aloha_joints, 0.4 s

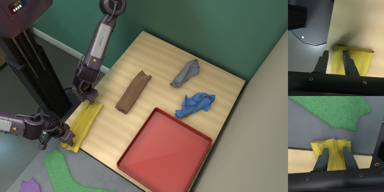R joints -2 40 -37 91 -41 -51 -16, 339 -231 825, 11 0 -99, -99 -13 -10, 32. L joints 51 6 -112 74 -56 -26 74, 281 -12 823, -9 0 -100, 99 13 -8, 32. Torso joints 947. Base. Camera 817 -381 1957, -24 42 -88, 85 53 2
[0.894, 0.109, -1.960, 1.297, -0.971, -0.451, 1.296, 0.29, -0.039, 0.697, -0.641, 1.594, -0.719, -0.883, -0.280, 0.29, 0.947, 0.000, 0.000, 0.000]

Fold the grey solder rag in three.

[0.895, 0.109, -1.959, 1.299, -0.973, -0.452, 1.298, 0.29, -0.029, 0.679, -0.609, 1.569, -0.803, -0.881, -0.252, 0.29, 0.947, 0.000, 0.000, 0.000]
